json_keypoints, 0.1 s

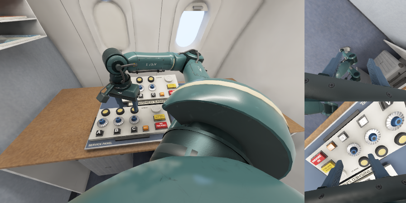R 339 -278 157, 4 -9 -100, 96 29 1, 60. L 239 438 196, 0 0 -100, 92 -40 0, 60. Base. Head -57 42. Camera 76 -70 475, 41 -62 -67, -83 -55 0
{"right": {"points": [334.5, -267.4, 276.4, 300.7, -289.8, 156.6, 377.0, -266.7, 157.3]}, "left": {"points": [239.2, 438.0, 316.3, 275.4, 422.3, 196.1, 202.3, 454.3, 196.4]}, "base": [0.0, 0.0, 0.000], "head": [-0.986, 0.730]}

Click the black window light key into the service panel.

{"right": {"points": [311.8, -313.7, 291.8, 273.7, -326.0, 171.8, 352.8, -315.9, 172.1]}, "base": [-0.1, 0.0, 0.000]}
